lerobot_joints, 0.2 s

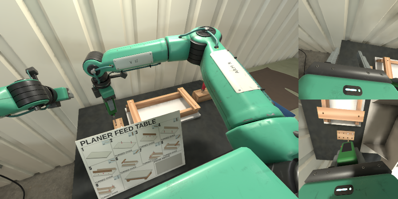R joints 103 16 -101 95 -79 82 153, 554 16 250, 0 0 -100, -97 -25 0, 42. L joints 100 51 -102 120 -132 70 79, 644 213 281, 72 0 -70, -1 -100 0, 60. Torso joints 708. Base. Head -20 45. Camera 133 -27 661, 66 -25 -70, -35 -94 0
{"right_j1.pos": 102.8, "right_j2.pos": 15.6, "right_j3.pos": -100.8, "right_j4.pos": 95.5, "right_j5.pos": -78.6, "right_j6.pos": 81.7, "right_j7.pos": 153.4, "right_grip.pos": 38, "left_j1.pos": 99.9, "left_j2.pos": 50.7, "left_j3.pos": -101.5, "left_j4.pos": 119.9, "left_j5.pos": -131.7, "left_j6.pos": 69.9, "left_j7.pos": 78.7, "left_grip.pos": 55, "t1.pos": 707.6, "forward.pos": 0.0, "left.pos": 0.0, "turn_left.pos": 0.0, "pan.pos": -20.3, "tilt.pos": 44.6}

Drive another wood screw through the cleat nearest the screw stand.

{"right_j1.pos": 102.9, "right_j2.pos": 15.7, "right_j3.pos": -100.8, "right_j4.pos": 95.6, "right_j5.pos": -78.6, "right_j6.pos": 81.8, "right_j7.pos": 153.4, "right_grip.pos": 29, "left_j1.pos": 99.8, "left_j2.pos": 50.7, "left_j3.pos": -101.5, "left_j4.pos": 120.0, "left_j5.pos": -131.7, "left_j6.pos": 69.9, "left_j7.pos": 78.7, "left_grip.pos": 55, "t1.pos": 707.7, "forward.pos": -0.1, "left.pos": -0.1, "turn_left.pos": 0.0, "pan.pos": -20.3, "tilt.pos": 44.6}
